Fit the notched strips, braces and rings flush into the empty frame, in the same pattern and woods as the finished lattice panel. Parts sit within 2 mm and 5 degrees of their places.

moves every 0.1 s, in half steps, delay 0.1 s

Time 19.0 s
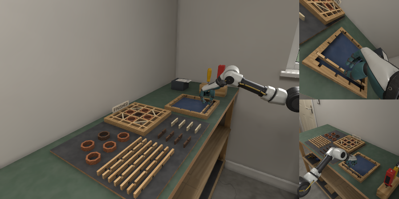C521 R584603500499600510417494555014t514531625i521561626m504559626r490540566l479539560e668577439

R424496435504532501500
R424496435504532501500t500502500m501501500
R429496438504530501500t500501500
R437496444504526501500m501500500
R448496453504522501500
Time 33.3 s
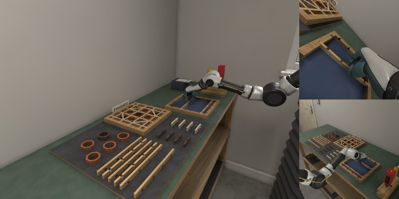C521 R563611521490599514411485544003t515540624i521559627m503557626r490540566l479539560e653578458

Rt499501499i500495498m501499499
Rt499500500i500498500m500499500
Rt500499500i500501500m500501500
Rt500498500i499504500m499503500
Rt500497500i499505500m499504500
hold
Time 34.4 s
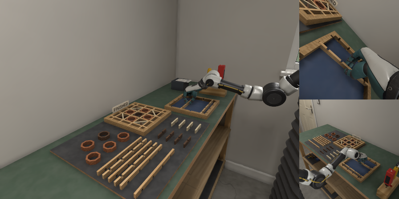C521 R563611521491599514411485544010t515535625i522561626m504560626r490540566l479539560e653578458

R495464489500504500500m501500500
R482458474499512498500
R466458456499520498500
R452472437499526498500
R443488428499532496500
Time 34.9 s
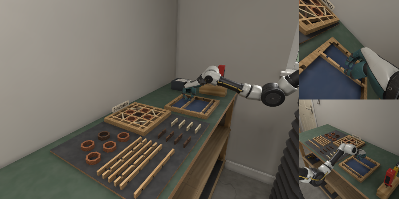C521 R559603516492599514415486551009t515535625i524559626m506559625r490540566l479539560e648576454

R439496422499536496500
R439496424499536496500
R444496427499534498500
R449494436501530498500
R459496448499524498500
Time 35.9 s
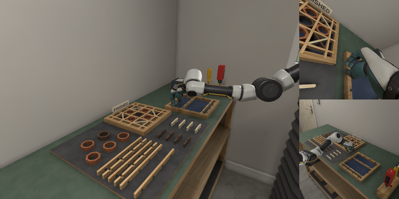C521 R538602488503599514444490583009t515535625i524559626m506559625r490540566l479539560e625562432

hold
hold
R501498498
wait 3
B500501501
B502507509
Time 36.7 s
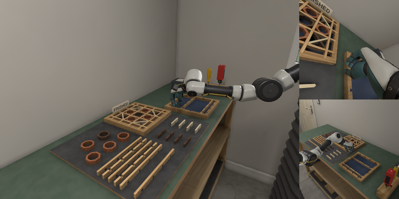C521 R538602488503599514444490582009t515535625i524559626m506559625r490540566l479539560e625562432

R501496498 B504519523
B506533539
B508544553
B509552562
B510556566
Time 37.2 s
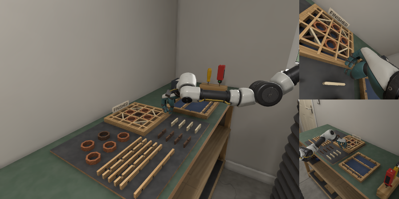C521 R520602461501599514435490576009t515535625i524559626m506559625r490540566l479539560e612562414

B509555566
B508550561
B507542552
B506533540
B504519524
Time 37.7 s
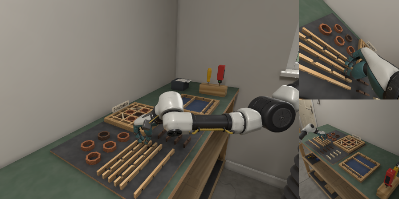C521 R492602396498599515419490558009t515535625i524559626m506559625r490540566l479539560e593562373

hold
hold
hold
hold
hold
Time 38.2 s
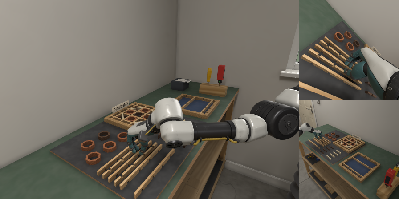C521 R489602386498599514417490555009t515535625i524559626m506559625r490540566l479539560e591562366

hold
hold
hold
hold
R502500499497500497500
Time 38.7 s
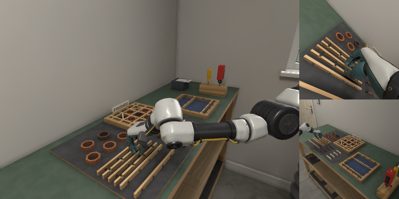C521 R488602384498599514417490555009t515535625i524559626m506559625r490540566l479539560e590562366

R503506495494500495500
R503508495494500494500
R503510495496500493500
hold
hold
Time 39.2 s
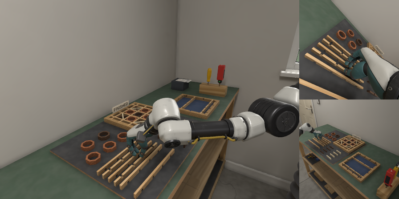C521 R489605384502599510417496555009t515535625i524559626m506559625r490540566l479539560e589560367

hold
Rt500501500i498500500m499500500
hold
Rm499500500
Ri499500500m499500500
Rm499500500
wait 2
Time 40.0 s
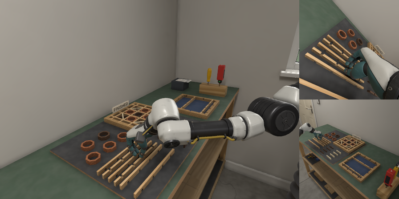C521 R489605384503599510417497555009t515536625i521560626m504559625r490540566l479539560e588560367

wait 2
R501506498
R501514498
R501518498
R501518498500502500500
R501514498
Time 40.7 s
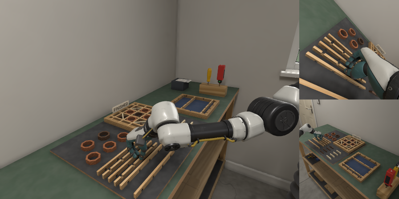C521 R489608384503599510417497555009t515536625i521560626m504559625r490540566l479539560e588560367

R501510498
hold
Rm499501500
Rm499503501
Rm499504501
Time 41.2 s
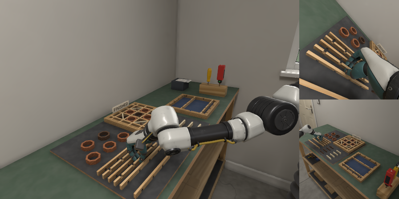C521 R489610384503599510417496556008t515536625i521560626m504558625r490540566l479539560e588559367

Rm500504501
hold
Rm501500500
Rm501497500
Rm501496499
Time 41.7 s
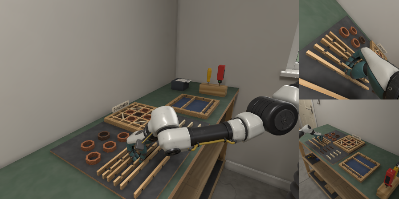C521 R489611384503599510417497556010t515536625i521560626m504562626r490540566l479539560e588559367

Rt500504499i500496499m500496500
Rm499496500
Rt500503500i500496500m499496500
Rt500505500m500495499
Rt501508498i499496499m501495498
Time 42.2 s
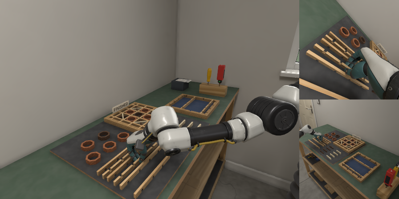C521 R489611384503599510417497556005t515537625i521557626m504557626r490540566l479539560e588559367

Rt501511497i499494498m501494497
Rt500509497
Rm500495497
Rt499508497
hold
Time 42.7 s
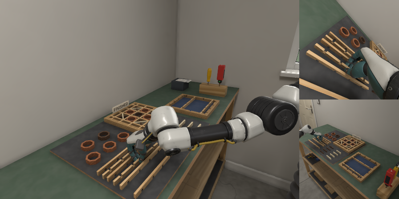C521 R489611384503599510417497556004t515537625i521556626m504556626r490540566l479539560e588559367

hold
hold
Rt500507498i500495498m500502500
Rt500511496i500493497m500503500
Rt501515495m500504500
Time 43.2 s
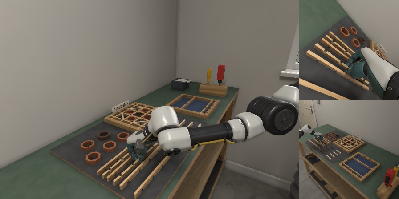C521 R489611384503599510417497556004t514537625i521556626m504556625r490540566l479539560e588559367

Rt502516494i500493497m500501499
Rm500497499
Rt503515495i499493498m500495499
hold
hold
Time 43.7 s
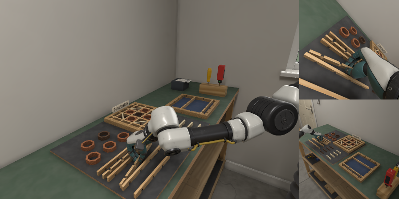C521 R489611384503599510417497556004t513540624i522557626m504561626r490540566l479539560e588559367

hold
R504480501500498500500
R506464506498496499500
R513450523497490497500
R522450546496484493500
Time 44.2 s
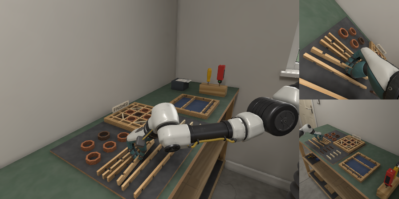C521 R489607384503600509416497555003t514541624i521558626m504561626r490540566l479539560e589560367

R530462564493478490500
R532482570491474490500
R529492560493476492500
R522496544496482493500
R513494521
